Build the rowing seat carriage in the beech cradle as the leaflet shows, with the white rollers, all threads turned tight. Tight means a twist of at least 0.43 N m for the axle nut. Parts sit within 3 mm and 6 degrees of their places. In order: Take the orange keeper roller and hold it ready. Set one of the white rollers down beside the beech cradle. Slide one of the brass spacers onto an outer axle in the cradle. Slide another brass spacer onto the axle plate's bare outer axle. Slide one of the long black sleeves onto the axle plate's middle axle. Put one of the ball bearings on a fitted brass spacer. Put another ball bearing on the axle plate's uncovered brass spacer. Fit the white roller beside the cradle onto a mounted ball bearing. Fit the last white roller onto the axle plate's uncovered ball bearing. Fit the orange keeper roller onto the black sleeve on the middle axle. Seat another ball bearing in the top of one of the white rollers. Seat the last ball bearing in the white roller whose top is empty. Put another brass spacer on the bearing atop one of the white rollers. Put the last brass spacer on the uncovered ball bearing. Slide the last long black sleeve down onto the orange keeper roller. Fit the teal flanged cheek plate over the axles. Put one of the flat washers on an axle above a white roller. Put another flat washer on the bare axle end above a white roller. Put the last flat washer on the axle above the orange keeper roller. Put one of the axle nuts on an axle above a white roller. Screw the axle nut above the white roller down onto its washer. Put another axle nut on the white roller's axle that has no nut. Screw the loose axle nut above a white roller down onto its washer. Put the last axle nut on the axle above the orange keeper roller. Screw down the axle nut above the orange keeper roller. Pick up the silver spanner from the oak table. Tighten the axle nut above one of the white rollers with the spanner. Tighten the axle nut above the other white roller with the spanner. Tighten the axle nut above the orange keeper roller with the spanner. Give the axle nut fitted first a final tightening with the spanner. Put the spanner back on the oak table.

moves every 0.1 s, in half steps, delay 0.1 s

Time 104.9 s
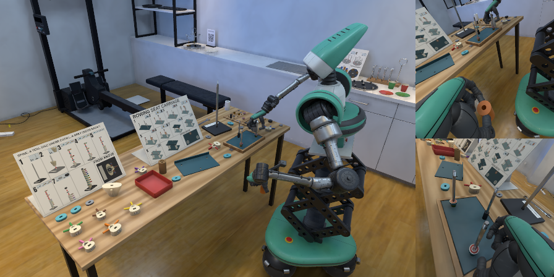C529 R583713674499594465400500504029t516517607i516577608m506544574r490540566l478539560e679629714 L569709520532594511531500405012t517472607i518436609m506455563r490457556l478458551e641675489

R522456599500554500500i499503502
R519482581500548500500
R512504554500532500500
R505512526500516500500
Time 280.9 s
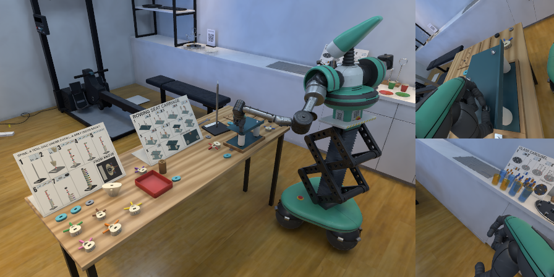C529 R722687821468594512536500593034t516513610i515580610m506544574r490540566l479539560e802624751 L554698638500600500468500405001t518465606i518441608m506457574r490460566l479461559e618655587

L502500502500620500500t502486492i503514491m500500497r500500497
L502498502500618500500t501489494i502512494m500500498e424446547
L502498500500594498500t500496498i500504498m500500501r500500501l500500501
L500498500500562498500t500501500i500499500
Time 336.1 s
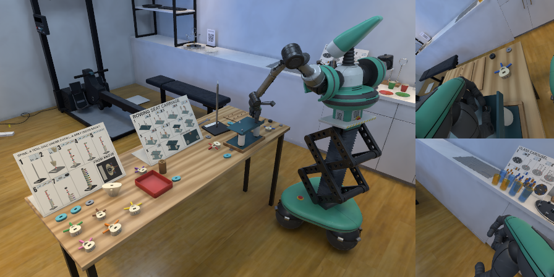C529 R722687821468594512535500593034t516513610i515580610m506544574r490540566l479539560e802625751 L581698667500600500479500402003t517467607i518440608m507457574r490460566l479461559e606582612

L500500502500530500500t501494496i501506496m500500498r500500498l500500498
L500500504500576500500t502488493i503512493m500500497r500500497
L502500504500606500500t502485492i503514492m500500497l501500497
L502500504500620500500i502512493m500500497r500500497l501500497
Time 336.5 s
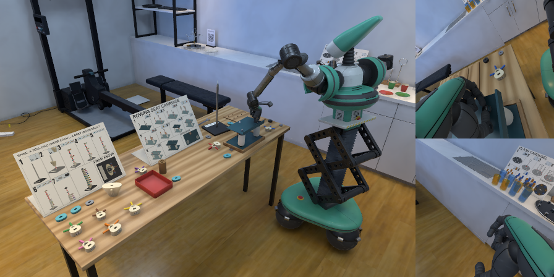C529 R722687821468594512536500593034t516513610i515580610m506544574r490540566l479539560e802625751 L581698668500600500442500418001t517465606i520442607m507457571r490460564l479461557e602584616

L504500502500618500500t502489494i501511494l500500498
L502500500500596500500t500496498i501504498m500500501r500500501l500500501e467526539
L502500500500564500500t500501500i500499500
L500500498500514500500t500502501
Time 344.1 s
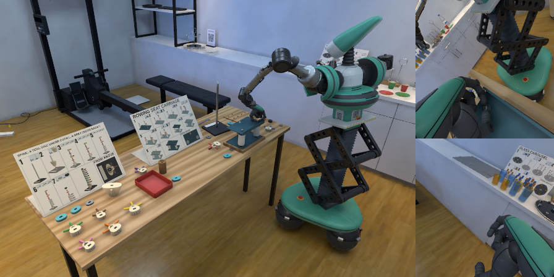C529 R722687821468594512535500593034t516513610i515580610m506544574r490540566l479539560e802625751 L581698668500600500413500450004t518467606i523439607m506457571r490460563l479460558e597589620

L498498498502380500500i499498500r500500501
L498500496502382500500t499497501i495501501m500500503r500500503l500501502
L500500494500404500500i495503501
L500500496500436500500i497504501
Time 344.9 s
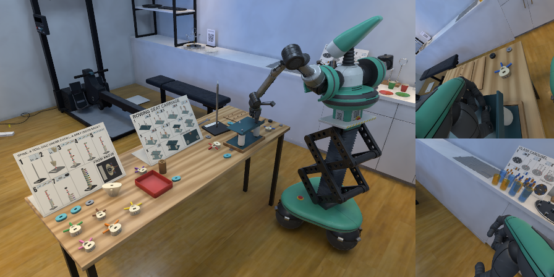C529 R722687821468594512536500593034t516513610i515580610m506544574r490540566l479539560e802625751 L581698667500600500460500408001t518465606i519441606m506457572r491460564l479461558e605584613

L504500504500620500500t502484491m500500497r500500497l501499497
L504500502500618500500t501487493i501511494l500500498e456532548
L502500500500594500500t500496498i500504498m500500501r500500501l500501500
L502500500500562500500t500501500i501500500l500501502
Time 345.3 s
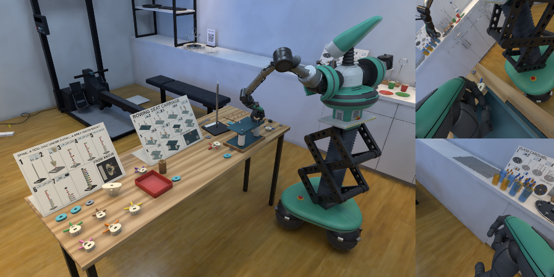C529 R722687821468594512536500593034t516513610i515580610m506544574r490540566l479539560e802625751 L581698668499600501410500457000t518464606i519440607m506457570r491460562l479460555e598588620

L500500500500514500500t500502500i500499500
L500500498500470500500t500503501i500498500
L498500498500426500500t500503502i500498500
L498498498500394500500t500502500i500498500
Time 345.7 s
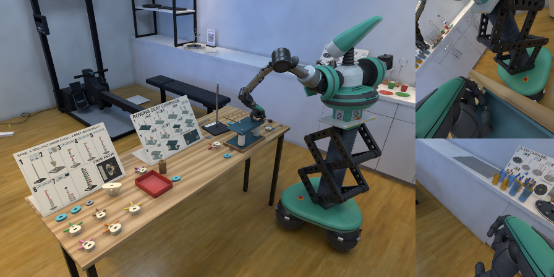C529 R722687821468594512535500594034t516513610i515580610m506544574r490540566l479539560e802625751 L581698668499600500413500451004t518467607i519439607m506457572r491460564l479461557e597588620

L498498498500380500500
L498498496500384500500t500501499
L498500496500424500500i499499500m500500501r500500501l500500501
L500500498502468500500t500501500
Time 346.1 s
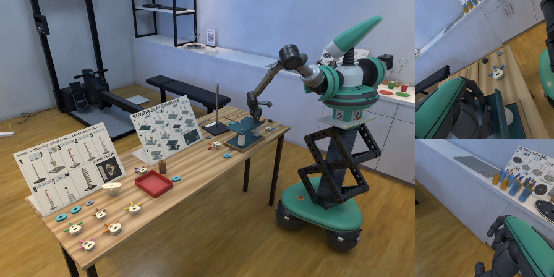C529 R722687821468594512535500593034t516513610i515580610m506544574r490540566l479539560e802625751 L581698667500600500466500406006t518468606i519437607m506457572r491460564l479461557e604583614

L500500500t500501500m500500502r500500502l500500502
L500500500500500500500i499499501
Lt499501501
hold
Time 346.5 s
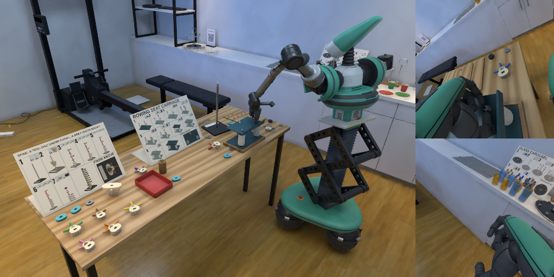C529 R722687821468594512536500593034t516513610i515580610m506544574r490540566l479539560e802625751 L581698667500600500471500404008t518469606i518436608m506457574r491460566l479461559e606583612

L500498500500498500500t500498500i500503500
L500498500500480500500t500495500i500505500
L502498498500468500500
L504498498500492500500t500498499i500502499
L502498500500532500500t501493496i501506496m500500498r499500498l500499498
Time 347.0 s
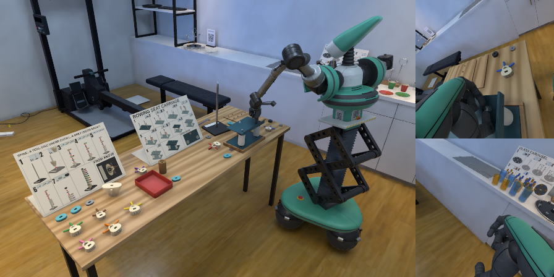C529 R722687821468594512535500593034t516513610i515580610m506544574r490540566l479539560e802625751 L581698667500600500483500401003t517466607i518440608m506457574r491460566l479461559e608582610

L500500504500576500500t502487492i503513492m500500497r499500497l501500497
L500502506500606500500m500500497l501500497
L502502504500620500500t501485492i502513493m500500497r500500497l501499498
L504502502500618500500t501488494i500510495l500500499
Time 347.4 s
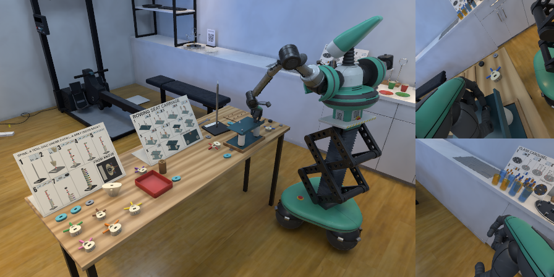C529 R722687821468594512536500593034t516513610i515580610m506544574r490540566l479539560e802625751 L581698667499600500442500419001t518465606i520441607m506457571r490460563l479461557e602584615

L502502502500596500500t500496498i500504498m500500501r500499500
L502502502500564500500t500501500i501500500r500500502l500501501
L500502502500514500500t500502501i501499500
L500502500500468500500t500503502i500497500
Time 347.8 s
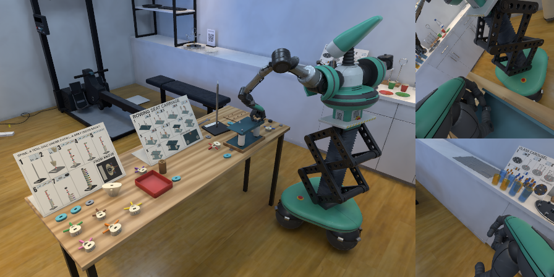C529 R722687821468594512536500593034t516513610i515580610m506544574r490540566l479539560e802625751 L582698668500600501403500474001t519466606i520441607m506457571r490460563l479461556e595590622

L498500498500426500500t500503501i500497500
L498498498500396500500
L498498498500380500500t500501499
L498498496500380500500t499496499i498502501m500500503r500500503l500500503
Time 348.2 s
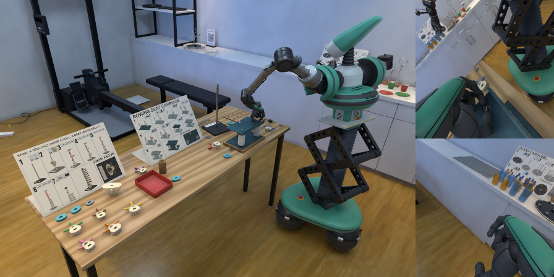C529 R722687821468594512535500593034t516513610i515580610m506544574r490540566l479539560e802625751 L581698668500600500432500426006t518469607i520438607m506457571r490460564l479461557e602585615

L498500494500404500500t499497499i498501500r500500502
L500500496500438500500t500491496i500507497m500499500r500499500l500499500
L500500500500486500500t500498500i500503500m500499501r500500501l501500501
L500500502500532500500t500499499i500503499m500499500r500500499l501500500
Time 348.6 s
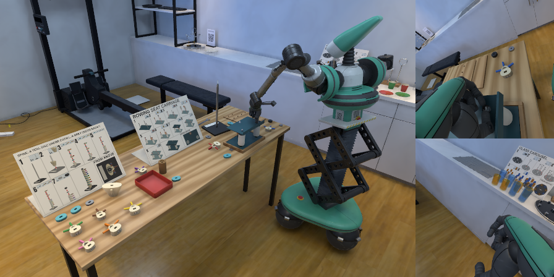C529 R722687821468594512535500593034t516513610i515580610m506544574r490540566l479539560e802625751 L581698667500600500484500401001t517465605i518440607m506457573r490459565l478461559e608582610

L502500504502576500500t500498499m500500499r500500499l501500499
L502500504502606500500t500496498i501504498m500500498r500500497
L502502504500620500500m500500497l500500498e450532550
L502502502498620500500l500500499
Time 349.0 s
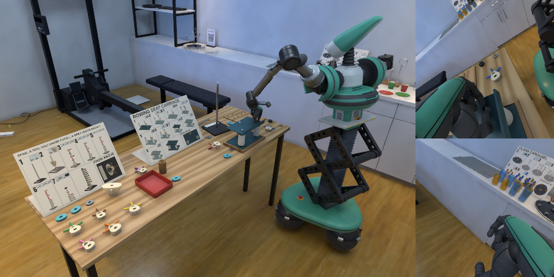C529 R722687821468594512536500593034t516513610i515580610m506544574r490540566l479539560e802625751 L582698668500600501434500425002t518466606i519442607m506456572r490460564l479461558e600586617

L502502502498596500500t500499500i500501500m500500501r500500501l500500501
L500502502500564500500t500501500i500499500
L500500500500514500500t500502500i500498500
L498502500500470500500t499503500i499497500
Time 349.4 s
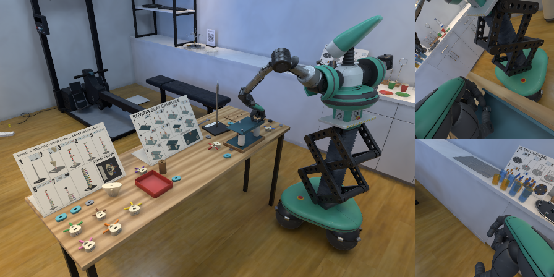C529 R722687821468594512536500593034t516513610i515580610m506544574r490540566l479539560e802625751 L582698668500600500403500474002t518466606i519441607m506456572r490460564l479461558e595590622

L498500498500426500500t499503500i499497500
L498498498500396500500t500502500i499497500m500500501r500500501
L498498496500380500500i499497501l500500501
L498498496502380500500t500498500i500502501m500500502r500500502
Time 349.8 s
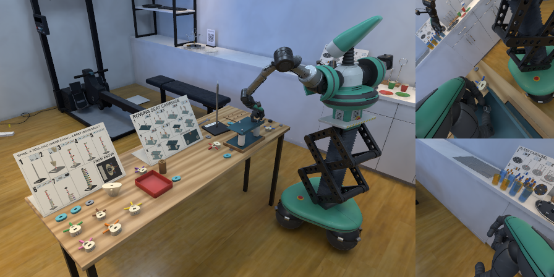C529 R722687821468594512535500593034t516513610i515580610m506544574r490540566l479539560e802625751 L581698668500600500432500427007t517469606i518438607m506456573r490460565l479461558e602585615

L500500496502404500500t500496501i500504501r500500501
L500500496500438500500t500496500
L500500498500486500500t500499499i500501499
L500500502500530502500t501494496i501506496m500500498r500500498l500500499
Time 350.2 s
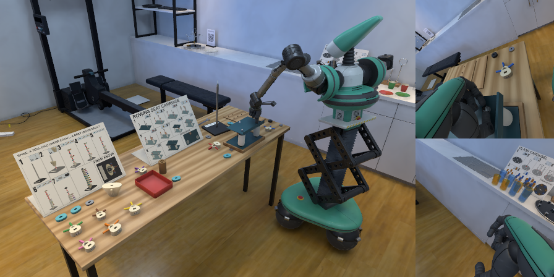C529 R722687821468594512536500593034t516513610i515580610m506544574r490540566l479539560e802625751 L581698667500600500484500401003t518466606i518440608m507456574r490460566l478461559e608582610

L500500504500576502500t502488493i503512492m500500497r500500497l501500497
L502500504500606500500t502484492i503514492m500500497
L504500504500620498500t502484491m500500497r500500497
L504500502500618500500t501487493i501511494l500500499
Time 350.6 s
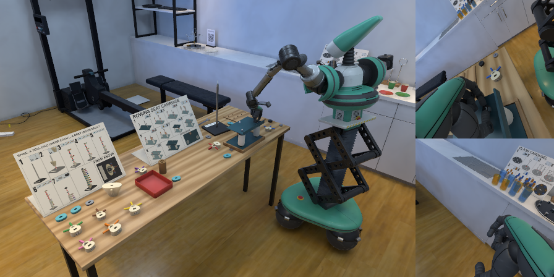C529 R722687821468594512536500593034t516513610i515580610m506544574r490540566l479539560e802625751 L581698668499600500442500418001t518466606i520442606m507456571r490460563l479461557e602585615

L502502502500596500500t500495498i501504498m500500501r500500501l500500501
L502502502498564500500t500501500i501500500e477518533
L500502500498516500500t500502500i501499500
L500502500500470500500t500503500i501498500
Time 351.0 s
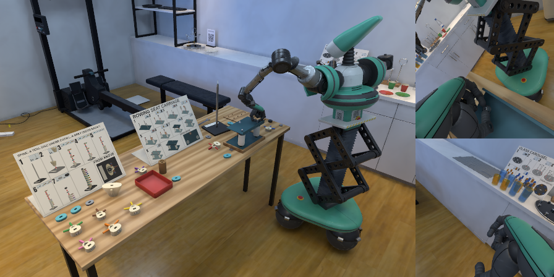C529 R722687821468594512536500593034t516513610i515580610m506544574r490540566l479539560e802625751 L582698668500600500404500472001t518466606i519442607m507456571r490460563l479461557e595590622

L498500498502424500500t500504502i500497500
L498498498502394500500t500502500
L498498496500380500500i499497500m500500501r500500501
L498498496500382500500t500497499i499502501m500500503r500500502l500500502
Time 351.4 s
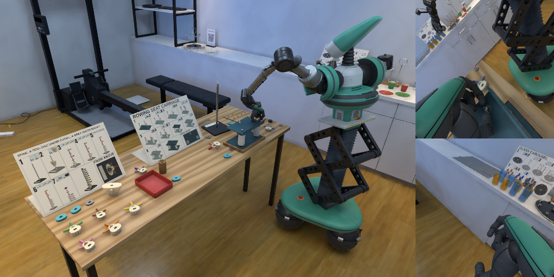C529 R722687821468594512535500593034t516513610i515580610m506544574r490540566l479539560e802625751 L582698668500600500433500426007t518469606i519439607m507456572r490460564l479461557e602585615

L498500496500404500500t500498499i499501500m500500502
L500500496500436500500t500492497i500507497m500500499r500500499l500499500
L500500498500486500500t500497501i500502501m500500501r500500501l500500501
L500498502500532500500t500497499i500504499m500500499r500500499l501500500
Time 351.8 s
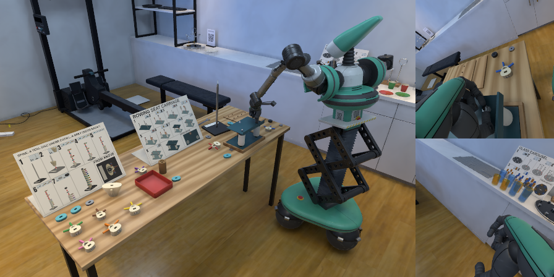C529 R722687821468594512536500593034t516513610i515580610m506544574r490540566l479539560e802625751 L581698667500600500485500401002t518466605i518441606m507456573r490460565l479460559e608582610

L500500504500576500500t500497499m500500499r500499499l500500499
L502502504500606500500t500495497i501505497m500500497r500500497l500500497
L502502504500620500500t500493497i501506498m500500497r500500497
L502502502500620500500t500495498i501504499
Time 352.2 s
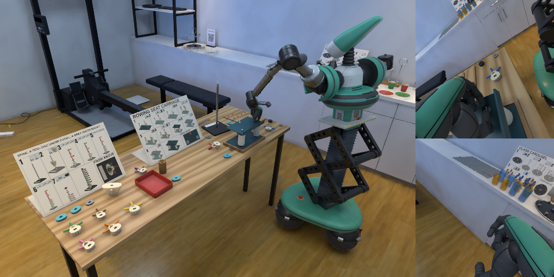C529 R722687821468594512536500593034t516513610i515580610m506544574r490540566l479539560e802625751 L582698668500600500434500425002t518466606i518442607m507456571r490460563l479461557e600587617

L502502502500596500500t500498499i500501499m500500501r500500501l500500501
L500502500500564500500t500501500i500499500m500500502
L500502500500516500500t500502500i500498500
L498500500500470500500t500503500i500498500
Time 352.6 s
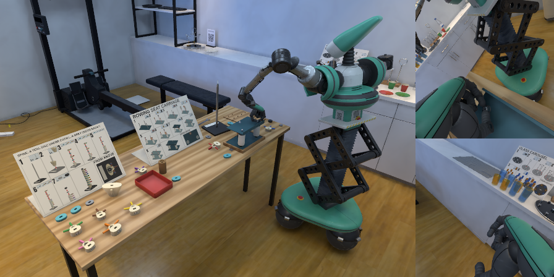C529 R722687821468594512536500593034t516513610i515580610m506544574r490540566l479539560e802625751 L582698668499600500403500474002t518466606i518441607m507456572r490460563l478461558e595591622

L498500500500424500500t500503500i500497500
L498498498500394500500i499497500m500500501r500500501l500500501
L498498496500380500500i499497501r500500502
L498498496500382500500t500498501i500502501m499500502l501500502
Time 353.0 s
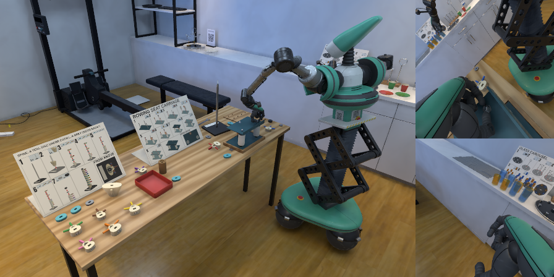C529 R722687821468594512535500594034t516513610i515580610m506544574r490540566l479539560e802625751 L582698668500600500425500434007t518469606i518438607m507456572r490460564l478461558e599587617

L500500496502404500500t499496501i500504501
L500500496502438500500
L500500498500486500500t500499499i500502499
L500500500500532500500t501493496i501506496m500500498r500500498l500500498
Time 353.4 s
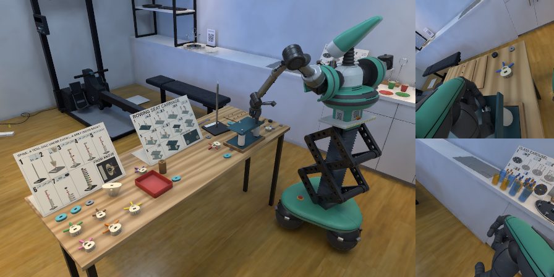C529 R722687821468594512535500593034t516513610i515580610m506544574r490540566l479539560e802625751 L581698667500600500482500402003t517467607i518440608m506457574r490460566l479461560e608583609

L502500504500576500500t502487493i503512493m500500497r500500497
L502500504500606500500t502485492i503514492l500500497
L504500504500620500500m500500497r500500497l501500497
L504500502500618500500t501488494i501511494l501500498
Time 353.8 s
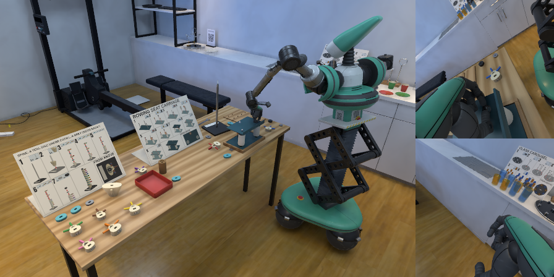C529 R722687821468594512536500593034t516513610i515580610m506544574r490540566l479539560e802625751 L582698668500600500433500425001t518465606i519442607m506457571r491460563l479461557e600587617

L502502502500594500500t500496498i501504498m501500500r500500501l500500501e465528539
L502502502500562500500t500501500i501500500m500500502
L500502500500514500500t500502500i500499500
L500502500500470500500t500503500i501497500
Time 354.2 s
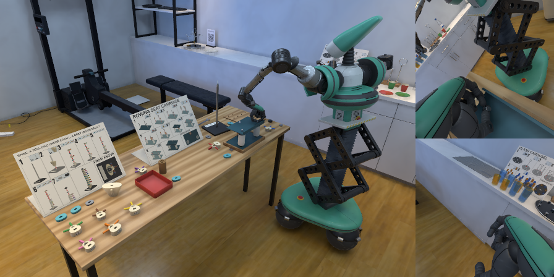C529 R722687821468594512536500593034t516513610i515580610m506544574r490540566l479539560e802625751 L582698668500600500404500472001t518466606i519442607m506457570r491460563l479461557e595591622

L498500498500426500500i500496500
L498498498500396500500t500503500i500497500
L498498496500380500500t499501500i499498500m500500501r500500501l500500501
L498500496500384500500t500501500i499498500m500500502r500500502
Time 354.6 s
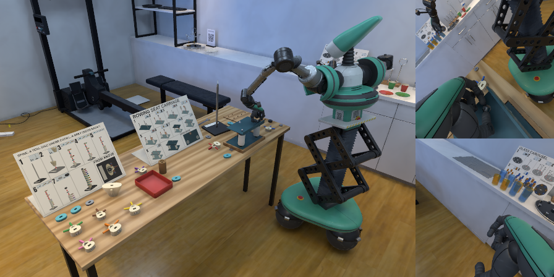C529 R722687821468594512535500593034t516513610i515580610m506544574r490540566l479539560e802625751 L581698668500600500432500427007t518469606i520438607m506457571r491460563l479461558e602585615

L500500496500424500500l500500502
Lt500501500i499499500m500500502
hold
L498500500500500500500
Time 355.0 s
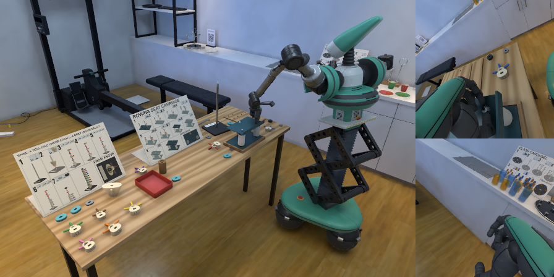C529 R722687821468594512536500593034t516513610i515580610m506544574r490540566l479539560e802625751 L582698667500600500470500404008t518469606i519436607m506457573r491460565l479461559e606583611

L500498500500496500500t500498500i500502500r499500501
L500498498500478500500t500495500i500504500
L498500498502466500500
L498500500502490500500i500504500
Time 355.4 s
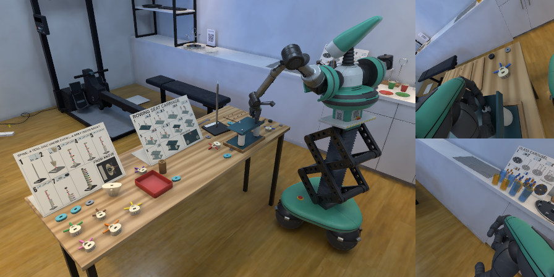C529 R722687821468594512535500593034t516513610i515580610m506544574r490540566l479539560e802625751 L581698667500600500480500402004t518467606i518438607m506457574r490460566l479461560e608583610

L500500502500532500500
L500500504500576502500t500500499i500503499r500500499
L500500504500606500500t501495496i501506496m500500497r500500497l500500498
L502500504500620500500t500495497i501505497
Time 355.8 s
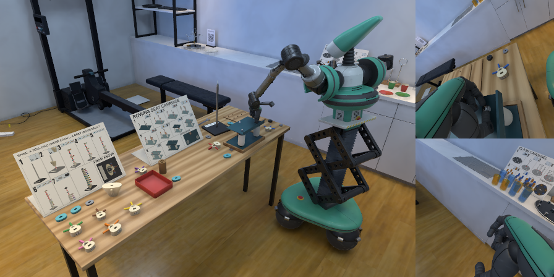C529 R722687821468594512536500593034t516513610i515580610m506544574r490540566l479539560e802625751 L581698668499600501451500413002t518466606i518441607m506457574r490460566l478461560e602585614

L504502502498618500500t500496499i501504499m500500498
L502500500500594500500t500499500i500501500m500500501r500500501l500500501
L500500500500562500500t500501500i500499500m500500502r500500502l500500502
L500502498500514500500t500502500i500499500m500500502
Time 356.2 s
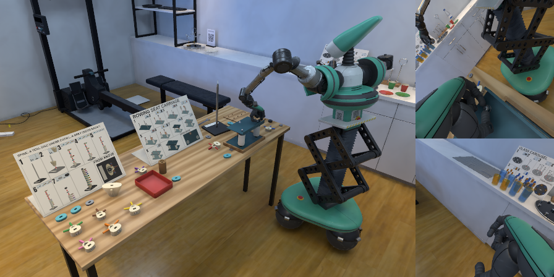C529 R722687821468594512536500593034t516513610i515580610m506544574r490540566l479539560e802625751 L582698668500600501405500468002t518466606i518441608m506457572r490460564l478461558e595591621

L498502498500470500500t500503501i500498500
L498500498500426500500i499498500
L498498498500396500500i499498500
L500498498500380500500t500501500i499498500
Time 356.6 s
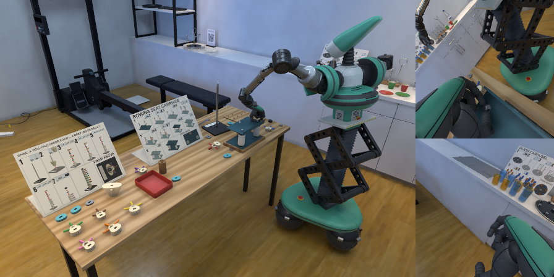C529 R722687821468594512535500594034t516513610i515580610m506544574r490540566l479539560e802625751 L581698668500600500418500442005t518468606i518438607m506457574r490460565l478461560e599588617

L498498496500380500500t500497500i500502500m500500501r500500501l501500500
L500500496500404500500t500498499
L500500496502436500500t501492497i502508497m500500498r500499498l501500498
L500500498502486500500t500499500i500503500m500499500r500499500l500501500
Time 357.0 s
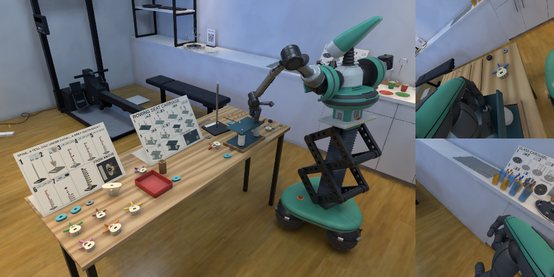C529 R722687821468594512535500593034t516513610i515580610m506544574r490540566l479539560e802625751 L581698667500600500479500402003t518467606i518439607m506457574r490460566l479461560e608583609

L500500502500532500500t500498499i500502499m500500499r500500499l500500499
L502500504500576500500t500498499i500503499m500500499r500500499l500500499
L502500504500606500500t500497499m500500498r500500498
L502502504500620500500l501500498
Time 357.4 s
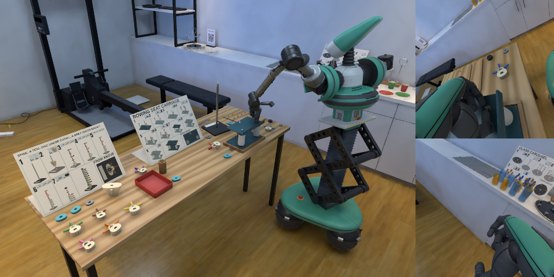C529 R722687821468594512536500593034t516513610i515580610m506544574r490540566l479539560e802625751 L581698667500600501460500408002t518466606i518441607m506457573r490460565l478461559e605584612

L502502502500618500500l500500499
L502502500500594500500t500499500i500501500l500500501e465528539
L500502500498562500500t500501500i500499500m500500501r500500501
L500502500498514500500t500503500i500498500l500500501
